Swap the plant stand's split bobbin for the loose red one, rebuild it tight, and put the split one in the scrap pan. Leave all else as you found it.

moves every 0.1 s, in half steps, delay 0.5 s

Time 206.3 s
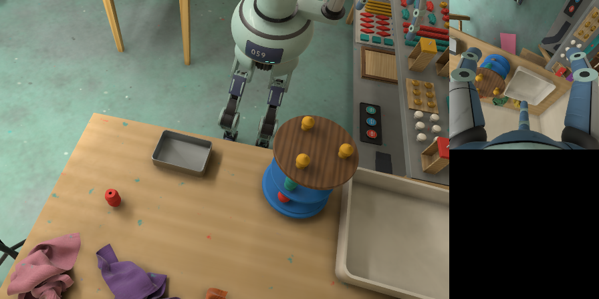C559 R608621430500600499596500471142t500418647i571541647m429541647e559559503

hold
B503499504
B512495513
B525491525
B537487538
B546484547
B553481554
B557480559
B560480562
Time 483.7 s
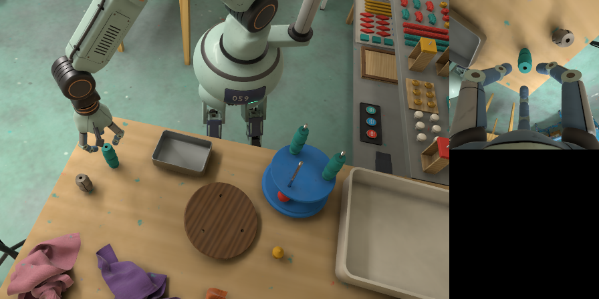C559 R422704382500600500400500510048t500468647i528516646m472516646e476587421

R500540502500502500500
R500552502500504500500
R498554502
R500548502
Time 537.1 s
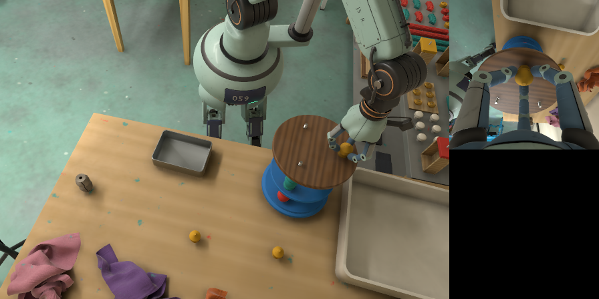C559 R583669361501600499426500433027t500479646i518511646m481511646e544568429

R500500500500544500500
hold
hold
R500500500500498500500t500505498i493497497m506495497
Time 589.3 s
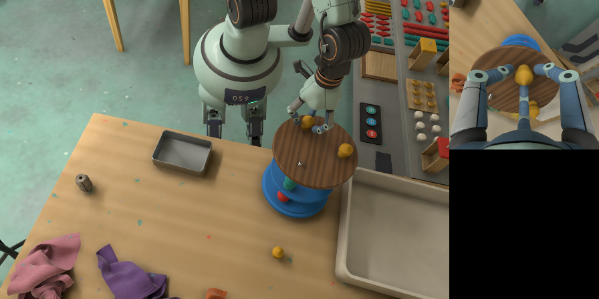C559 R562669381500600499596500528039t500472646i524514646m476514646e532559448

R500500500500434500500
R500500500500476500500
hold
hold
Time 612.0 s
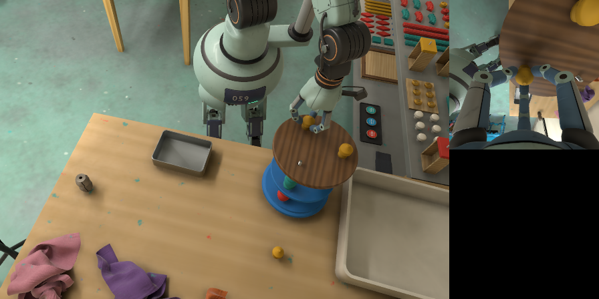C559 R562669382500600499442499419026t500480646i519511646m482510646e532559448

R503502496500524500500t500521489i474487484m525484483
R503502496500522500500i473488484
R503502496500520500500i473489484m523481484
R502502498500518500500
R500502498500516500500i472492485m522479484
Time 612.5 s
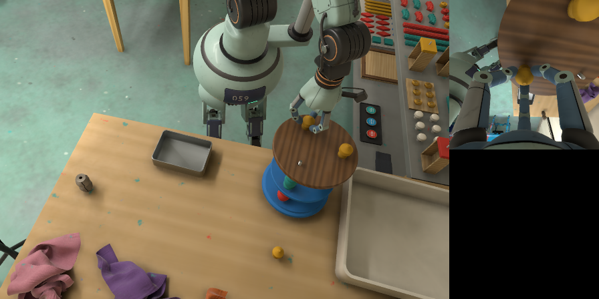C559 R562669382500600499434499425025t500479646i520509646m484512646e532559448

R500502498498516500500
R503502496498514500500
R500500498500514500500i472495486m520477484
R500500498500512500500m520475484
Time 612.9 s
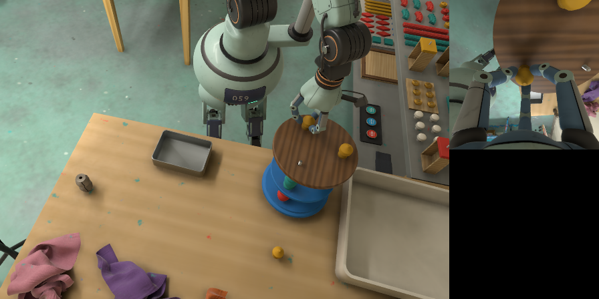C559 R562669382500600499423499436025t500480646i520507645m485513646e532559448

R500502498500510500500i471497485
R500500498500510498500m519474483
R500500498500508498500
Ri470499485m518472483
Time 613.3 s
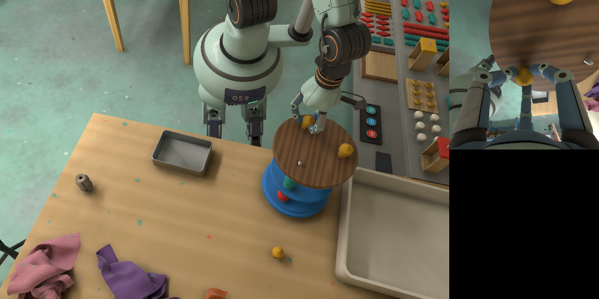C559 R562669382500600499417499444025t500480646i520506645m485515646e532559448

hold
Ri470500486m517471483
Rt500516492i477496489m516478487
Rt500505498i492499497m506493497
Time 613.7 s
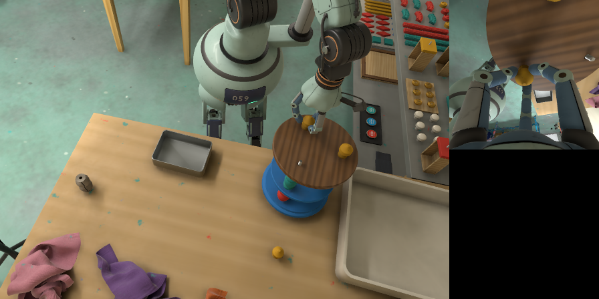C559 R562669382500600500414500449025t500480646i520506645m486515646e532559448

Rt500499500i501500500m499500500
Rt500497500i503502500m497501500
Rt500496500i504503500m496502500
Rt500491500i507507501m490502500
Rt500493500i505507501m489500500
Rm493499500
hold
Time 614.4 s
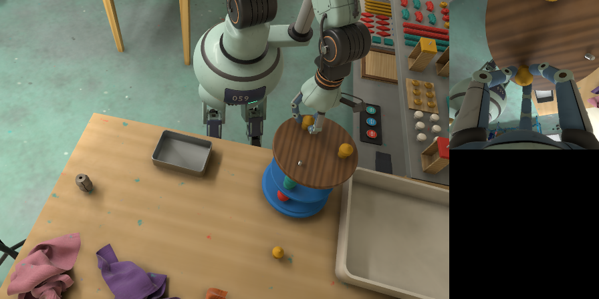C559 R562669381500600499413500450029t500478646i521506645m484516646e532559448

Ri500502500m500499500
R500498500m500499500
hold
R500498500
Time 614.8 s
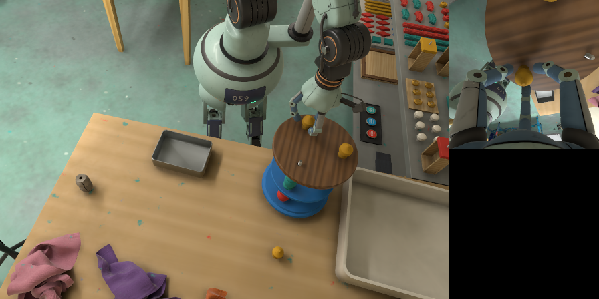C559 R562669381500600499413500451045t500469646i527513646m474517646e532559448

hold
hold
R500478500
R500456498500498500500
R501440494500488500500
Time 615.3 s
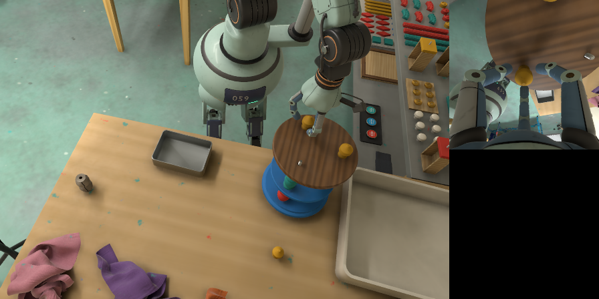C559 R562669381500600499413500451046t500469646i527515646m473516646e532559448

R502434484500474500500
R502442456500454500500
R502456428500436502500
R501476405500420502500
R500494397500410500500
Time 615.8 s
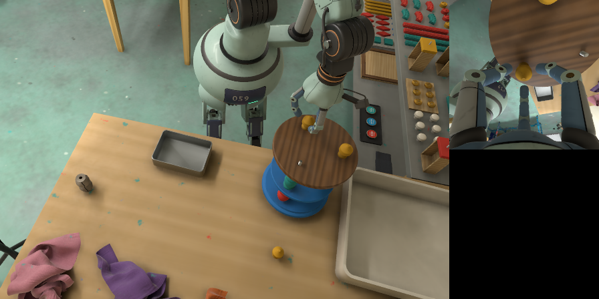C559 R562663381500600499414500449046t500469646i527516646m473516646e530558451

R496512396500404500500
R494524396498398500500
R492534400498396500500
R491544404498396500500
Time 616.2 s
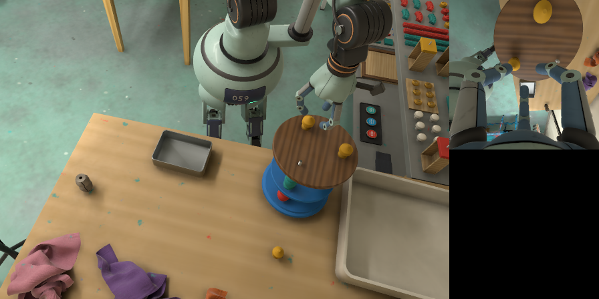C559 R562651370500600499440499420046t500469646i527516646m473516646e533560444

R488554410498400502500
R485562417498406502500
R484572425498414500500
R481580431498424500500
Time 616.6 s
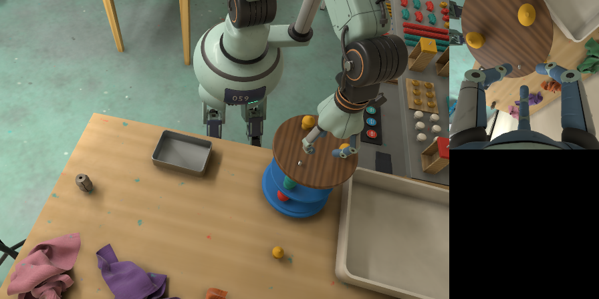C559 R562654347500600499510499401046t500469646i527516646m473516646e537569424

R478586442498448500500
R476594452498470500500
R477596464498486500500
R477598475
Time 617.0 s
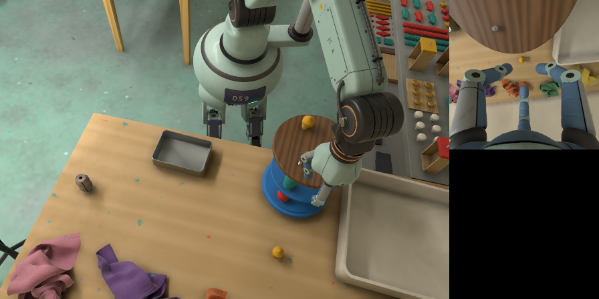C559 R559666328500600500574500433046t500469646i527516646m473516646e539582407

R478602485
R481604493
R486600498
R490592501
